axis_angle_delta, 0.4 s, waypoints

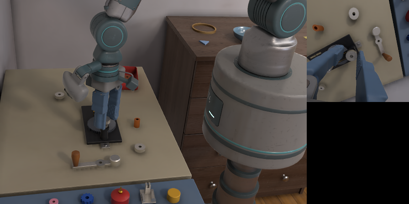R 510 165 70, 4 6 -100, 59 80 7, 38. Base. Camera 523 991 652, -15 -84 -52, -99 11 10

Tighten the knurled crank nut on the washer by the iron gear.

position: -1.5 0.3 0.0; rotation: -0.01 0.00 1.00 51.9
